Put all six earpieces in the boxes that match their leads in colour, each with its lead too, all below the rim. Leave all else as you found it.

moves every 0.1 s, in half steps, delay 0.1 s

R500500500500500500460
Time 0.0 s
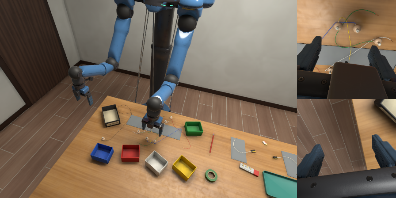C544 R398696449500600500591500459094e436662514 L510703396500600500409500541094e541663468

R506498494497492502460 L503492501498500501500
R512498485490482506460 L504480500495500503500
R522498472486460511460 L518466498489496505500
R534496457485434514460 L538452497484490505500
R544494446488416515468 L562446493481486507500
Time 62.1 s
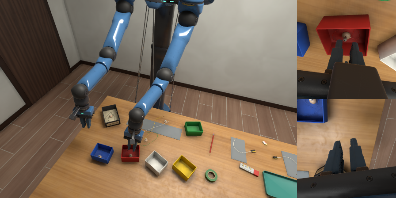C544 R417689393496599485400497505017e440625479 L482704373488597479597507478017e528645455

L520442582518472498500
L519468600517474496500
L520492609517474494500
L517510608517476494500
L515536590516476495500
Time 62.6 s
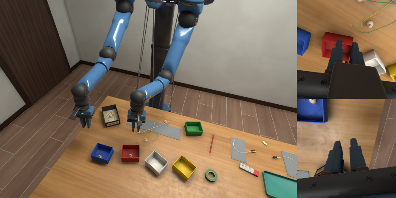C544 R417689393496599485400497505017e440625479 L487694398495600492600505504017e532656469

L510554567513478494500
L506552539508484495500
L501540513505490497500
L500522504
hold
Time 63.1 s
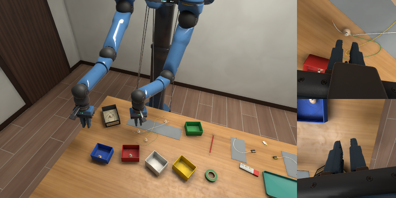C544 R417689393496599485400497505017e440625479 L489706410500600500598500520017e534660475

hold
L500498500
L500500500500500500511
L500508500
L500518500
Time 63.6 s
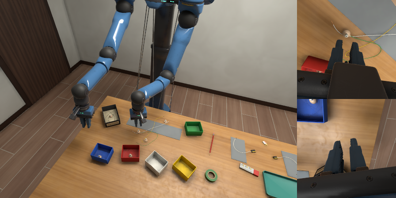C544 R417689393496599485400497505017e440625479 L489706410500600500598500520017e534660475

L500530500
L499542498
L500546500
L500544500
L500534500500500500500
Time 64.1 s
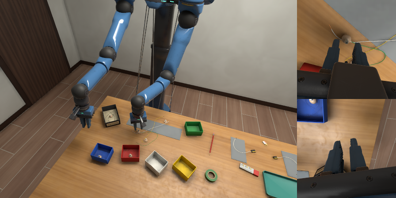C544 R417689393496599485400497505017e440625479 L489716410500600500598500520028e534660476

L500522500
hold
L500502500
hold
hold
L500498500500500500478
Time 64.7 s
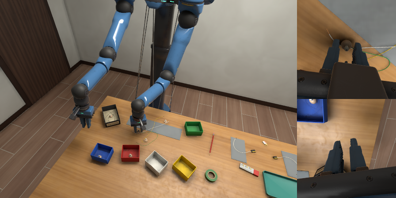C544 R417689393496599485400497505017e440625479 L489721410500600500598500520028e534660475

hold
hold
hold
hold
hold
L500498500499500503500
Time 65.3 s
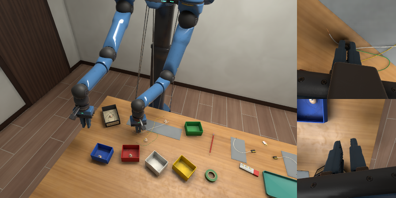C544 R417689393496599485400497505017e440625479 L489721410500600500598500520008e534660475

L500490500498498511497
L503480501495496522500
L513466501493498526500
L524452501493498526500
L548440500492496524500
